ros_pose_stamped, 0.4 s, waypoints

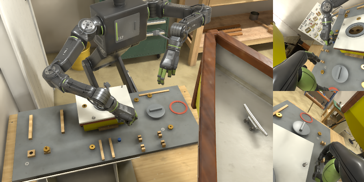R 523 -283 96, 0 0 -100, 53 85 1, 5, tips 18 32 107, 18 60 108, 6 44 64, -10 42 57, -22 41 52. L 492 -45 251, 1 0 -100, -53 85 0, 78, tips 15 0 125, 24 -93 126, 7 -93 125, -10 -40 66, -21 -39 60. Base. Camera 1205 -706 1095, -58 41 -70, 57 82 1
right_pose: {position: {x: 0.5230, y: -0.2826, z: 0.0957}, orientation: {x: 0.278, y: 0.961, z: 0.002, w: 0.002}}
right_gripper: {position: 0.0048}
right_thumb: {thumb_x: 0.0179, thumb_y: 0.0323, thumb_z: 0.1066}
right_index: {index_x: 0.0181, index_y: 0.0600, index_z: 0.1079}
right_middle: {middle_x: 0.0060, middle_y: 0.0442, middle_z: 0.0643}
right_ring: {ring_x: -0.0101, ring_y: 0.0416, ring_z: 0.0574}
right_little: {little_x: -0.0218, little_y: 0.0415, little_z: 0.0518}
left_pose: {position: {x: 0.4918, y: -0.0449, z: 0.2513}, orientation: {x: -0.274, y: 0.962, z: -0.001, w: 0.003}}
left_gripper: {position: 0.0778}
left_thumb: {thumb_x: 0.0151, thumb_y: -0.0003, thumb_z: 0.1245}
left_index: {index_x: 0.0240, index_y: -0.0929, index_z: 0.1257}
left_middle: {middle_x: 0.0067, middle_y: -0.0932, middle_z: 0.1252}
left_ring: {ring_x: -0.0096, ring_y: -0.0398, ring_z: 0.0659}
left_little: {little_x: -0.0215, little_y: -0.0389, little_z: 0.0596}
base: {forward: 0.0000, left: 0.0000, turn_left: 0.000}

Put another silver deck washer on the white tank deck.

right_pose: {position: {x: 0.5135, y: -0.2841, z: 0.1412}, orientation: {x: 0.477, y: 0.879, z: 0.001, w: 0.001}}
right_gripper: {position: 0.0012}
right_thumb: {thumb_x: 0.0179, thumb_y: 0.0343, thumb_z: 0.1056}
right_index: {index_x: 0.0192, index_y: 0.0562, index_z: 0.1063}
right_middle: {middle_x: 0.0060, middle_y: 0.0441, middle_z: 0.0673}
right_ring: {ring_x: -0.0100, ring_y: 0.0418, ring_z: 0.0594}
right_little: {little_x: -0.0208, little_y: 0.0405, little_z: 0.0538}
left_pose: {position: {x: 0.4919, y: -0.0449, z: 0.2512}, orientation: {x: -0.274, y: 0.962, z: -0.001, w: 0.004}}
left_gripper: {position: 0.0779}
left_index: {index_x: 0.0240, index_y: -0.0929, index_z: 0.1256}
left_middle: {middle_x: 0.0067, middle_y: -0.0929, middle_z: 0.1253}
left_ring: {ring_x: -0.0097, ring_y: -0.0398, ring_z: 0.0659}
left_little: {little_x: -0.0211, little_y: -0.0393, little_z: 0.0592}
